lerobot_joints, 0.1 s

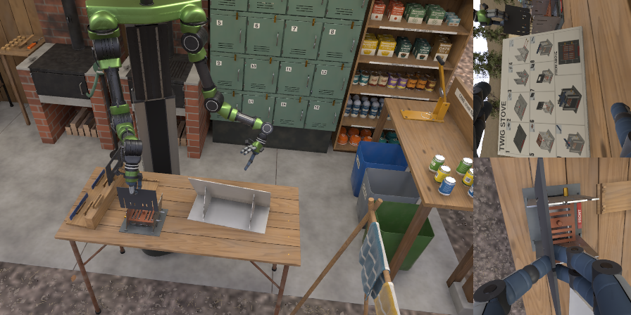R joints -3 20 90 -15 -83 -153, 612 -209 279, -15 6 -99, -89 43 16, 0, tips 0 -8 144, 12 6 147, -12 6 146. L joints 59 11 64 32 -92 -119, 413 420 159, 53 -81 -24, -14 20 -97, 126, tips 0 75 145, 12 -74 147, -12 -74 147. Torso joints 827. Base. Camera 1963 -233 1565, -72 28 -64, 33 94 4
{"right_j1.pos": -3.4, "right_j2.pos": 20.3, "right_j3.pos": 89.9, "right_j4.pos": -15.3, "right_j5.pos": -83.0, "right_j6.pos": -152.7, "right_grip.pos": 0, "right_thumb_x.pos": 0.0, "right_thumb_y.pos": -7.8, "right_thumb_z.pos": 143.9, "right_index_x.pos": 11.5, "right_index_y.pos": 5.8, "right_index_z.pos": 146.6, "right_middle_x.pos": -11.5, "right_middle_y.pos": 6.4, "right_middle_z.pos": 145.7, "left_j1.pos": 58.7, "left_j2.pos": 10.8, "left_j3.pos": 64.3, "left_j4.pos": 31.9, "left_j5.pos": -92.3, "left_j6.pos": -119.4, "left_grip.pos": 100, "left_thumb_x.pos": 0.0, "left_thumb_y.pos": 75.2, "left_thumb_z.pos": 145.4, "left_index_x.pos": 11.5, "left_index_y.pos": -74.1, "left_index_z.pos": 146.5, "left_middle_x.pos": -11.5, "left_middle_y.pos": -74.1, "left_middle_z.pos": 146.5, "t1.pos": 826.6, "forward.pos": 0.0, "left.pos": 0.0, "turn_left.pos": 0.0}

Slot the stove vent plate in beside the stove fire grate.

{"right_j1.pos": -3.5, "right_j2.pos": 19.7, "right_j3.pos": 87.2, "right_j4.pos": -15.6, "right_j5.pos": -80.3, "right_j6.pos": -151.8, "right_grip.pos": 0, "right_thumb_x.pos": 0.0, "right_thumb_y.pos": 12.3, "right_thumb_z.pos": 132.9, "right_index_x.pos": 11.5, "right_index_y.pos": -14.1, "right_index_z.pos": 135.6, "right_middle_x.pos": -11.5, "right_middle_y.pos": -11.5, "right_middle_z.pos": 135.8, "left_j1.pos": 58.8, "left_j2.pos": 10.8, "left_j3.pos": 64.3, "left_j4.pos": 31.9, "left_j5.pos": -92.3, "left_j6.pos": -119.4, "left_grip.pos": 100, "left_thumb_x.pos": 0.0, "left_thumb_y.pos": 75.2, "left_thumb_z.pos": 145.4, "left_index_x.pos": 11.5, "left_index_y.pos": -74.1, "left_index_z.pos": 146.5, "left_middle_x.pos": -11.5, "left_middle_y.pos": -74.1, "left_middle_z.pos": 146.5, "t1.pos": 826.8, "forward.pos": -0.1, "left.pos": 0.0, "turn_left.pos": 0.0}
